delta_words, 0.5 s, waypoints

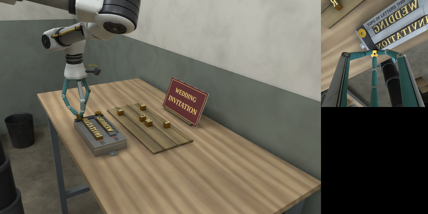R -307 455 966, 1 100 0, -47 0 -88, 14, tips 0 -14 200, 12 7 200, -12 7 200. Base. Camera 529, 1 40 92, 100 -3 0

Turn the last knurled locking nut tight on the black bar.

R down 9 near 1 ccw 5 open 1t500500501i500500500m500500500 B500500500
